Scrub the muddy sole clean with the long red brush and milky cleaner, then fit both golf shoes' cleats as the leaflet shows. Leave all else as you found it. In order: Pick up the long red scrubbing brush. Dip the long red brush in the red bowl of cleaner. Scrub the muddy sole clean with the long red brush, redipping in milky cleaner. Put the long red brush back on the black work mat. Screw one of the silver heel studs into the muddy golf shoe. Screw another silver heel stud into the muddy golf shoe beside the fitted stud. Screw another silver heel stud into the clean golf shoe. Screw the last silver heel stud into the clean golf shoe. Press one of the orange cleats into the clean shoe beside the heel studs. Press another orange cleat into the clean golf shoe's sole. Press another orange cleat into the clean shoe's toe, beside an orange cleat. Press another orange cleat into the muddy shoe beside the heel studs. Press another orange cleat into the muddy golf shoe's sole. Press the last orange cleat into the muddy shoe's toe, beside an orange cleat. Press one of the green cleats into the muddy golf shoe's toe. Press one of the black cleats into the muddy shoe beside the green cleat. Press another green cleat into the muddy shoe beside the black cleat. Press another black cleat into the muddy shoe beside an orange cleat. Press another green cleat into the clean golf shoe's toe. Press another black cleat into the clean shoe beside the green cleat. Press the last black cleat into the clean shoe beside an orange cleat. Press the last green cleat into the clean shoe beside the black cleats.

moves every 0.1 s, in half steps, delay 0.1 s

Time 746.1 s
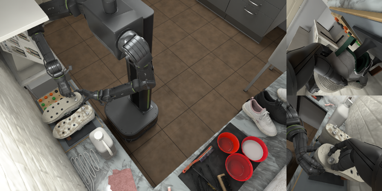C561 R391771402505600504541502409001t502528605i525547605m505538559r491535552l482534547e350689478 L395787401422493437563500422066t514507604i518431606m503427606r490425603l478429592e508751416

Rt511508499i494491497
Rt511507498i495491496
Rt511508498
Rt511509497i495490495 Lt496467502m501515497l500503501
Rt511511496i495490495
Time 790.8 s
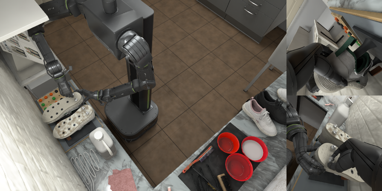C561 R391772402505600504541502409007t513525604i513552605m506537554r492534548l482534544e350690478 L395787401422493437563500422066t514508604i518431606m504427606r490426603l478430592e508751416

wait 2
Rt501508498i501492498m500499501r500499501l500499501
Rt500497500i500503500m500499503r500499502l500499502 Ll501503501
Rt499495500i501505500r500499503
Rt495496500i505503500m500500503r500500503l501500502
Rt491500500i509500500m500500502
Rt488505500i511495500m500500502r500500502l501500502 Ll500502500
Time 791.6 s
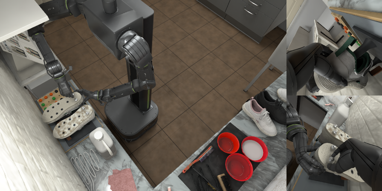C561 R391772402505600504541502409012t510521604i516556605m506537556r492533551l482533546e350690478 L395787401422493437563500422066t513507604i518431606m504427606r490426603l478429592e508751416

Rt491507500i509494500
Rt498509500i503492499m500500501
Rt506511499i496490497m500500501r500500501
Rt510513498i493487496
Rt511507499i494491497m500500501r500500501l500500501
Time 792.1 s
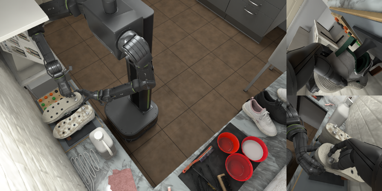C561 R391772402505600504541502409000t502530604i524547604m506537558r492533553l483533547e350690478 L395787401422493437563500422066t513507604i518431606m504427606r490426603l477429592e508751416

hold
Rt511507498i495491496
Ri495491496
Rt511510497
Rt511511496i495490495m500500501
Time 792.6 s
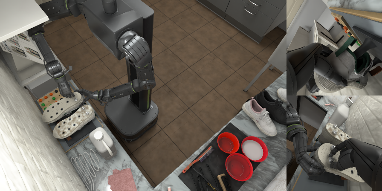C561 R391772402505600504541502409002t505527605i520548605m506537559r492533554l482533548e350690478 L394787401422493437563500422066t513507604i518431606m504427606r490426603l478429592e508751416

hold
Rt510513495i496489495r500500501
hold
Rt504500500i498501500
Rt502497500i499504500
